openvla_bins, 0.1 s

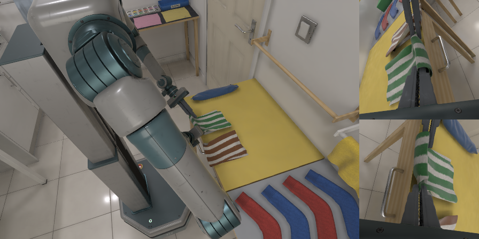R 111 71 1032, 44 -8 90, 68 -62 -39, 4. L 79 -14 1104, 64 77 -8, -69 61 40, 3. Base. Camera 1641, -9 -63 -77

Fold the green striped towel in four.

127 128 128 128 128 128 0 128 128 128 128 128 128 12 128 128 128
